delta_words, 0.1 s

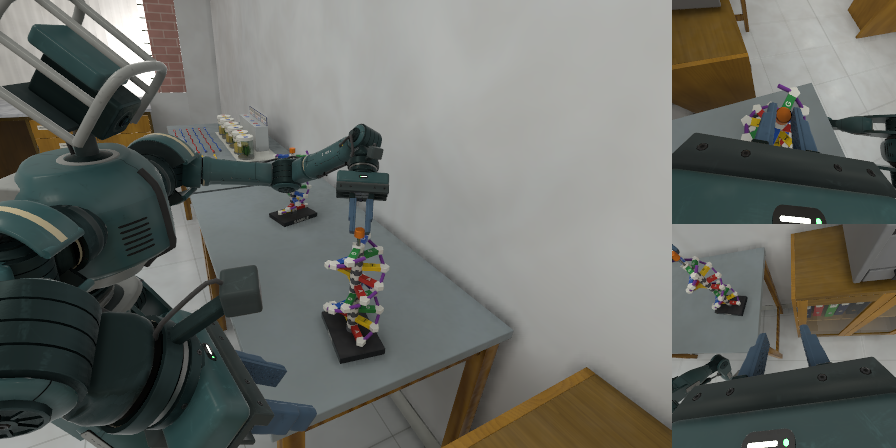R -35 296 222, 58 70 42, 59 0 -81, 44. L 64 351 659, -5 69 -72, -100 0 6, 21. Base. Camera 1429, 2 46 89, 100 -4 0

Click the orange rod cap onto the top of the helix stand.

L down 9 close 10 B500500500
